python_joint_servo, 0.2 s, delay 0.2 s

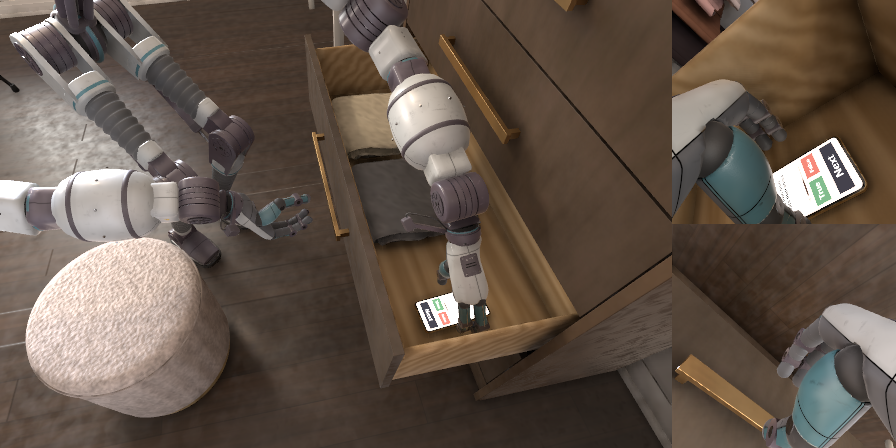R joints 22 34 -35 115 40 -39 150, 487 -2 488, 50 87 -7, -3 -6 -100, 50, tips 21 22 153, 30 93 154, 5 93 154. L joints 86 17 -72 58 50 -38 2, 892 -4 455, 4 6 -100, -77 64 1, 92, tips 21 -2 153, 30 -114 155, 6 -114 154. Torso joints 296. Camera 869 -420 1231, -32 47 -82, 83 56 -1
right.servo_j([0.386, 0.588, -0.606, 2.015, 0.704, -0.673, 2.623])
right.gripper.move(0.050)
right.move_thumb(0.021, 0.022, 0.153)
right.move_index(0.030, 0.093, 0.154)
right.move_middle(0.005, 0.093, 0.154)
left.servo_j([1.506, 0.297, -1.257, 1.011, 0.879, -0.665, 0.030])
left.gripper.move(0.092)
left.move_thumb(0.021, -0.002, 0.153)
left.move_index(0.030, -0.114, 0.155)
left.move_middle(0.006, -0.114, 0.154)
torso.move(0.296)

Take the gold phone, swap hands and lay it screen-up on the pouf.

right.gripper.move(0.051)
left.servo_j([1.506, 0.287, -1.247, 0.993, 0.958, -0.661, -0.033])
left.move_thumb(0.021, -0.003, 0.153)
left.move_index(0.030, -0.113, 0.155)
